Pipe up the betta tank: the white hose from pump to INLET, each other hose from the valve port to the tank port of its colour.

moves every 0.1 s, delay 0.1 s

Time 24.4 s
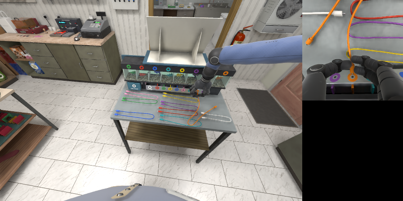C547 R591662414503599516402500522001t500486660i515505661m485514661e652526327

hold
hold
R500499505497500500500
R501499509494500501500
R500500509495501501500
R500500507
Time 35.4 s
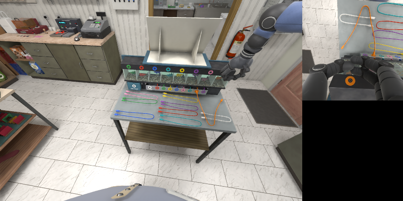C547 R626615406502599516401500513000t500492657i515504658m485505659e671509296

Rt500499500i500503502
R500503498500501500500t500499500i500502500m500501500
R502511497500504500500t500494501i500507501m500507501
R505523495500507500500t500489501i500513501m500513501
R507536494500510500500t500488501i500513501m500514501
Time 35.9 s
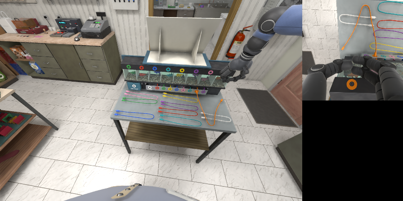C547 R628621405503599516402500519004t500485658i515512660m485511660e672512296

R510547494500514500500i500509500m500510500e504523506
R512554494500517500500t500497500e503526508
R512557496500518500500e503531509
R513560499500519500500e500532513
R513555503501517500500e497529515
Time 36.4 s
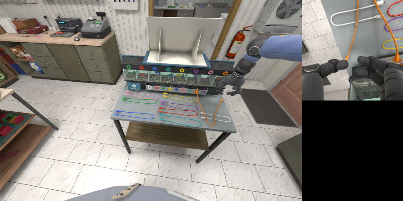C547 R635652403508599513413501549021t500478658i515521660m485521660e673526301

R512546507501511500500e496526514
R509534508501506500500e497524511
R506521507501503500500e500525506
R503510504e503521500
R500503500
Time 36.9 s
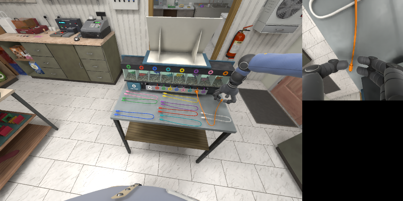C547 R640669407509599512419500559021t500478659i515521660m485521660e672536306

R499499499
hold
hold
R503507505
R507514511500501500500
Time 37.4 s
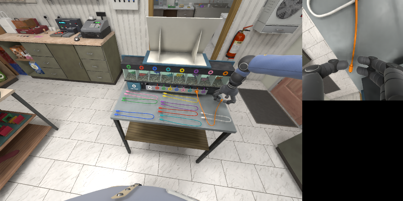C547 R641671408509599513419500559021t500478659i515521660m485521660e672539307

R507515511
R506511509
R503504504
R500499500
hold
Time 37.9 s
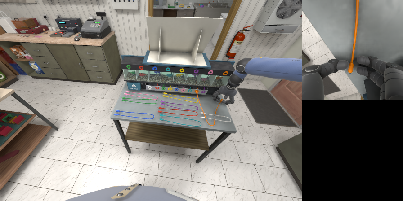C547 R643677412509599512420500559020t500478659i515521660m485521660e670543309

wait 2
R499500498t500507500i500496501m500495500
hold
R500500498i500496501m500495500
R500500498t500503500i500496501m500495500
Rt500502500i500496501m500495500
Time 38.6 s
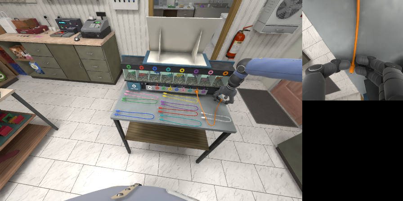C547 R644677412509599512420500559010t500484659i515517659m485517660e670543309

Rt500503500i500496501m500495500
Rt500498500i500496501m500500499
Ri500496501
Ri500495500m500501499
Ri500495500
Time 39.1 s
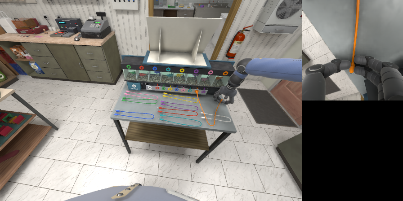C547 R644677412509599512420500559007t500483659i515511660m485514660e671543309

Ri500496501
Ri500496501
Ri500496501
Ri500496501
R497498496t500503499i500500499m500499500
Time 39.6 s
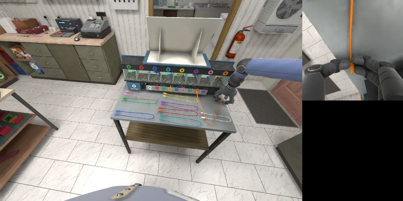C547 R644677412509599512420500559005t500483659i515506660m485515660e670543309

R495494493t500505498i500499499m500497499
R491487489t500508497i500497498m500495498
R489480486t500505498i500497499m500496499
R490478486t500503498i500498499m500497499e505490491
R492480490t500504498i500497499e503491494
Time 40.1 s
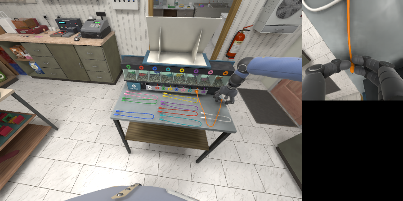C547 R640671407509599513420500559003t500485659i515507660m485515660e673539305

R496488495e500495499
Rt500504498e498500503
R499498500
hold
R499496499m500496498
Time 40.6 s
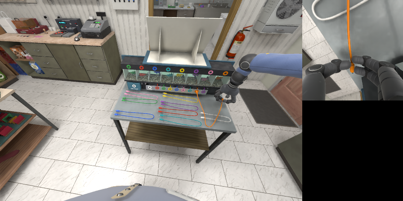C547 R639667405509599512420500559003t500484659i515507660m485515660e673537304

R498488498t500507496i500494497m500494497
R496477496501498499500t500509495i500493496m500492497
R492465492501493499500
R488456488501488499500
R484448489502486499500t500510494i500492496m500492496e506478483
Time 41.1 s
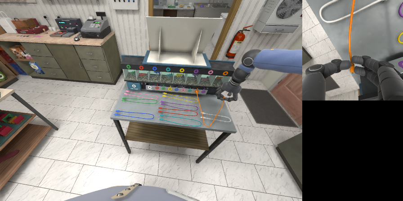C547 R637656403509599515415500553002t500485659i515506660m485514660e676532298

R483442492502486499500t500512493i500491495m500490495e504474484
R482439495502487498500t500514492i500490494m500489494e502476487
R482441496502489498500t500516490i500489493m500487493e500479490
R485450498501490499500t500517489i500487492m500485492e500481491
R490461501501492500500t500519487i500486491m500484491
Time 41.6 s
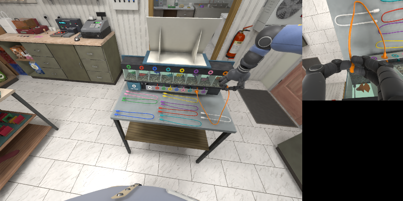C547 R628625400507597522405500531001t500485659i515505660m485514661e677518291

R494474510501494500500
R497485519500496500500
R499493522500497500500t500519487i500486491
R500498519m500484491
R500499509t500518488i500487492m500485492
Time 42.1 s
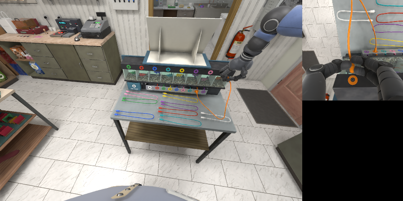C547 R626616408505597523403500522001t500486660i515504660m485514660e674516294

Rt500515491i500490494m500487494
Rt500511493i500492495m500490495
Rt500510494i500493496m500491496
hold
hold
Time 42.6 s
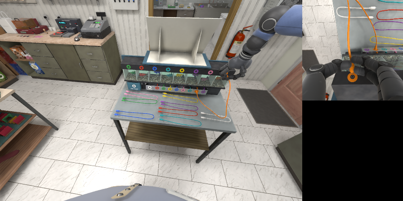C547 R627616410505597524403499522001t500486660i515505660m485514661e674516295

hold
hold
hold
R499497504499499500500
R500496510497498500500
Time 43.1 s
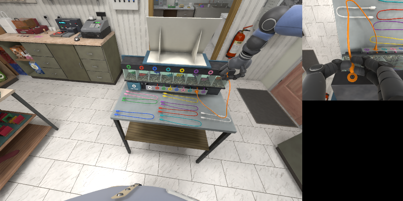C547 R627616410505597523402500522001t500485660i515505661m485514661e673515296

R500498510
R500500507499499500500e496499506
R500499504
R500497503
R499498503t500512493i500491495m500489495
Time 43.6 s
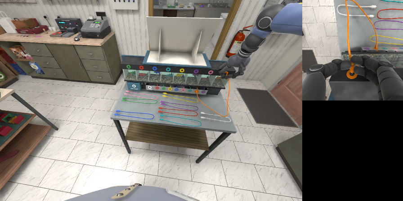C547 R627616414504598520402500520001t500485660i515505661m485514661e671514300

Rt500514491i500490494m500488494
Rt500516490i500489493m500487493
Rt500517488i500487492m500485492
Rt500519487i500486491m500484491
Rt500520486i500486490m500483490
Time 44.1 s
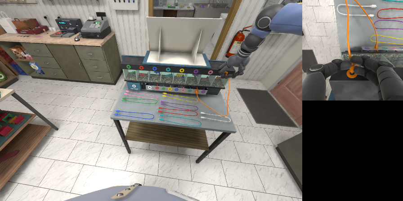C547 R627616415504598521402500520001t500485660i515504660m485514661e670514301

hold
hold
Rm500483491
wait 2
R499498502t500522484i500484489m500481489
R499498503500499500500t500524482i500482487m500479488
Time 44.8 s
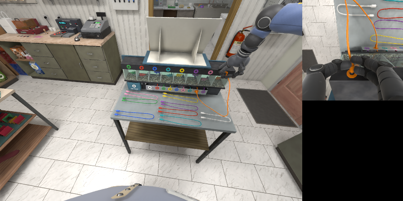C547 R627616415504598521402500520001t500486660i515504660m485514661e670514301

hold
R499498503500499500500t500525482i500482487
R500498505
R500498508
R500498511
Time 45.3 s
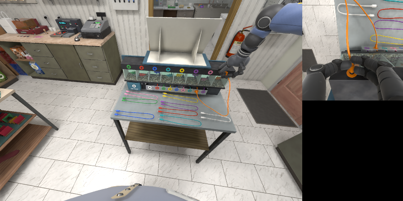C547 R628616416504598521402500519000t500486660i515503660m485513661e670514302

R501498513
R500499509
hold
R500499505
R499499501
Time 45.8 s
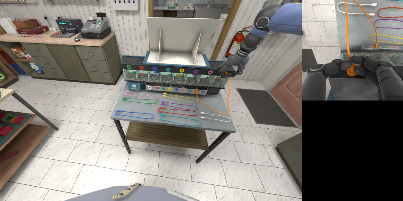C547 R628616418504598521402500519000t500486660i515503660m485514661e670515303

hold
R499499501500499499500
hold
R498499502500500500500
hold
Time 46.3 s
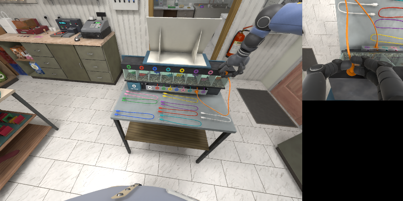C547 R628616417504598521402500518000t500486660i515503660m485513661e670515302

hold
R498499500t500522484i500485489m500481489
R498499499t500511492i500497495m500491494
Rt500497497i500512499m500503498
Rt500492499i500517500m500507499
Rt500491500i500517501m500509500
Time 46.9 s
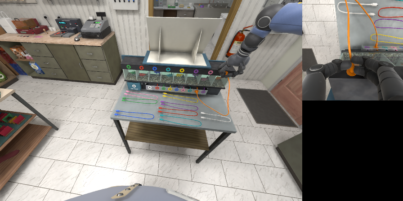C547 R628616416504598521402500518005t500484658i515509659m485514659e670515301

R498497498t500492501i500511501m500507501
R497492494500498500500t500497500i500503500m500502500
R495487488500496500500
R490489477499490500500t500501500e507496486
R483496467499483500500i500499500e511500481
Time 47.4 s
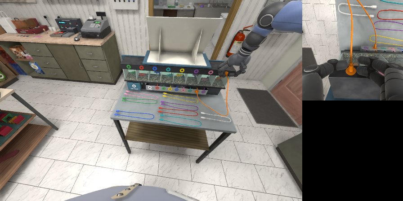C547 R626613413503598521401500513022t500476659i515522660m485521660e672513296

R477505458499477500500t500501500e515507477
R474514453498474500500e516511476
R474520453498472499500e514514480
R474523455498471499500e512514483
R474528458497471500500e510513487
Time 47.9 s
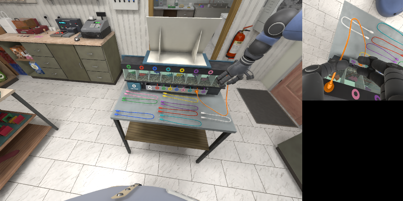C547 R615618392496598519404501472021t500477659i515521660m485521660e678516287

R477534461497471499500e507514493
R479540468497471499500
R481544475497471499500
R482546480498471498500e497516514
R482545482498471498500e495513517
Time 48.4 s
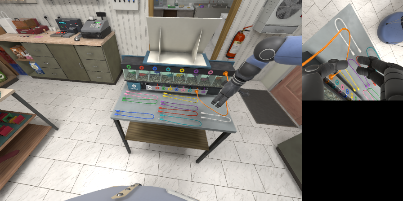C547 R602641372489599509438500422021t500477659i515521660m485521660e680525288

R483542486499472498500e494515519
R487541491499474499500e493517520
R496537499500480499500e496519514
R504532506500487499500e500527508
R508521508500493500500e502524503
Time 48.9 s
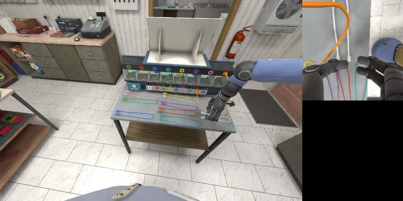C547 R597664367490599502480500402021t500477659i515521660m485521660e677534298

R509511507
R505503504
R500499501501500499500
hold
R499498499
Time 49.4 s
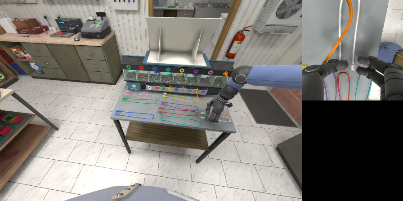C547 R600670370490599502484500401021t500477659i515521660m485521660e677537298

R499499499500500500500
R499499499
R498500499
R494506498504500497500
R490513498508499494500
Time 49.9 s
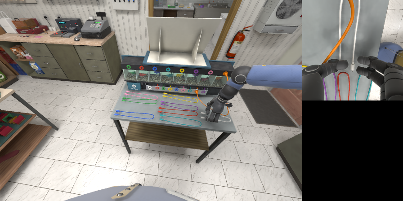C547 R599671370491600504484503401021t500477659i515521660m485521660e677538298

R490514498507499495500
R493511498504500497500
R497506499502500499500
hold
hold
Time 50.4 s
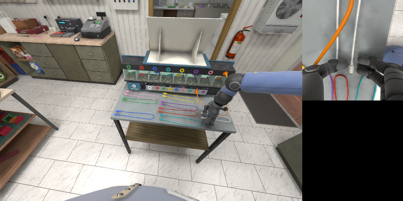C547 R597677370496599511485510402021t500478658i515521660m485521660e676541301

hold
hold
hold
hold
hold
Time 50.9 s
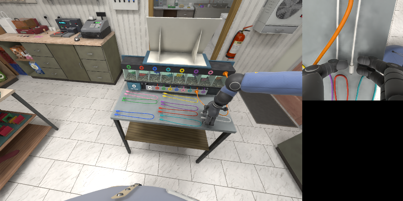C547 R597677370496599511485510402021t500478658i515521660m485521660e676541301

hold
R499499500t500505500i500495500m500495500
hold
Rm500495500
Rt500503500i500495500m500495500
Rt500503500i500495500m500495500
Rt500503500i500495500m500495500
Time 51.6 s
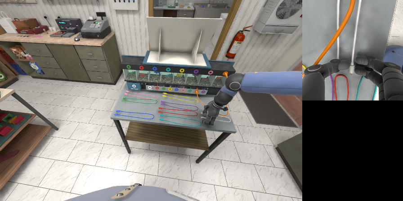C547 R597677370496599511485511402011t500482658i515516660m485515660e676541301

Rt500504500i500495500m500495500
Rt500499500i500495500m500501500
Ri500495500
Ri500495500
Ri500495500
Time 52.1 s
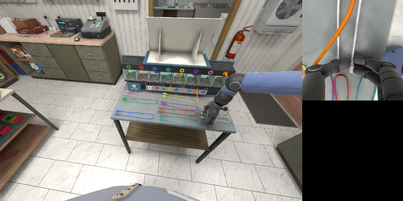C547 R597677370496599511485510402005t500483659i515509660m485513660e676541301

Rt500501500i500500499m500499500
Rt500504499i500499499m500497499
R499498499
R500496499t500504498i500498499
R500492500t500505498i500497499m500496499
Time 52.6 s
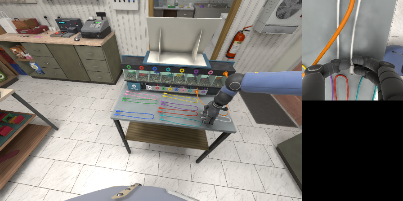C547 R597677370496599511485510402004t500484659i515506660m485513660e676541301

R500485499499500500500m500496498
R501480499498500500500t500506497i500496498m500495498e500488497
R502479499497500500500e499488499
R502482499496500500500t500507496i500495497m500494497
R501489499m500493497
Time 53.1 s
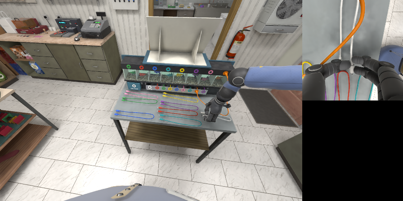C547 R598668370496600508485507401003t500484659i515506660m485513661e676536299

hold
hold
R498488499t500509495i500494497m500492496
R495476499
R489462499499501500500t500510495
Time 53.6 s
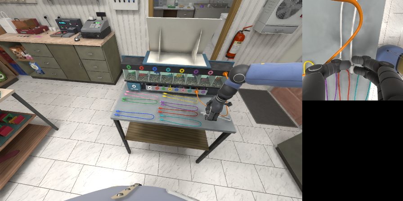C547 R598664370496600506485506401002t500484659i515506660m485513661e676533298

R482452500499502500500t500510494i500493496m500491496e495477501
R475447500500503500500t500511494e491472504
R469446500500503500500t500511493i500492495m500490495e488472508
R465446501499503500500t500512493m500490495e486472512
R463448502499504501500e482472514
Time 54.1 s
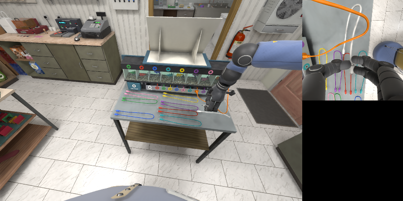C547 R586637370496600507480506402002t500485659i515505660m485513661e671518302

R460451504499505501500t500513492i500491494m500489494e479472517
R457453505499506500500e475473521
R454456507499507500500e472474523
R451460509499508501500t500514491i500490494m500487493e469475524
R450463511499509501500e466476525
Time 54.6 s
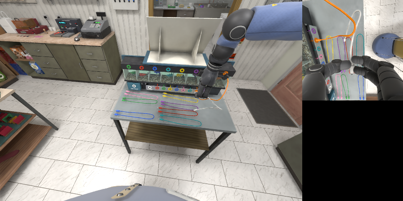C547 R564612374496600506469505405001t500485659i515505660m485513661e655501314

R449465513499510501500t500515490i500489493e463475524
R447468514500511501500e454458518
R446470515500512501500e448450513
R445472515500512501500t500516490i500488493m500486493e450465516
R445476515500512501500e455483520
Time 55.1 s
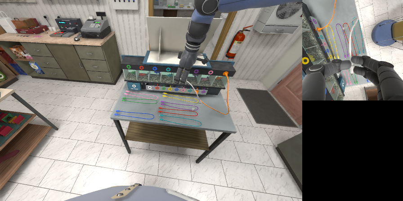C547 R535594382496600506450503414001t500485659i515505660m485513661e628480325

R444481516500512501500t500517489i500487492m500485492e456492523
R442485516500512501500e454495524
R440492514501512501500t500518488i500486491m500484491e452500525
R439500512501512502500e453505525
R442512510501512502500t500519487m500483491e454513527
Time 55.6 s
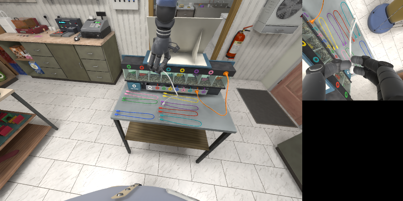C547 R504587391496600507431502428001t500485660i515504660m485513661e600477338

R445523510501512501500e455519528
R452534515501513501500e458527528
R459540520501516502500e462532527
R466544523501518502500e465536526
R472547526501519501500e467539524
